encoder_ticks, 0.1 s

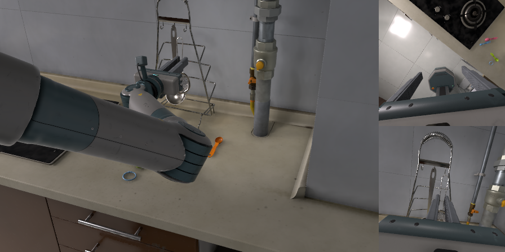R joints 6 54 -11 86 -42 -52 -82, 636 -787 250, 67 -75 3, -75 -67 1, 16. L joints 109 3 -97 77 -71 89 -107, 610 -88 420, 0 0 -100, 0 -100 0, 128. Torso joints 829. Camera -503 -360 751, 80 -31 -51, -38 -92 -4
2112,2667,1927,3031,1570,1457,1114,16,3285,2081,947,2928,1245,3056,833,128,829

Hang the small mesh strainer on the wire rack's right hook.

2117,2671,1927,3030,1576,1460,1109,13,3285,2081,947,2927,1245,3056,832,128,829
